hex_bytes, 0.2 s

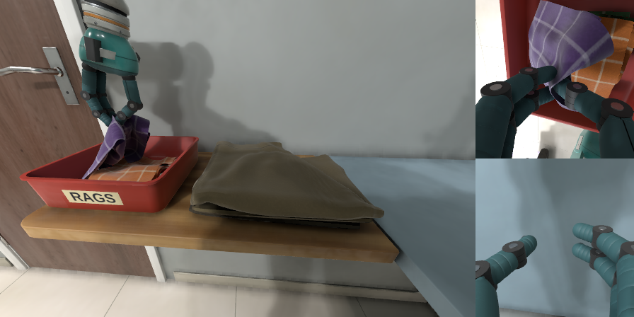R 480 9 113, 0 100 -1, -18 2 98, 36, tips 0 -27 146, 12 26 147, -12 26 147. L -253 64 332, -25 97 1, 97 25 -3, 0, tips 0 7 144, 12 -6 146, -12 -5 145. Base. Head 30 25. Camera 168, 0 42 91, 100 0 0

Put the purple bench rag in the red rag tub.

800800800800800800B6E8008008008008008008008008007FB8A0843800800800FFF800800800800800800800800800800800800800800
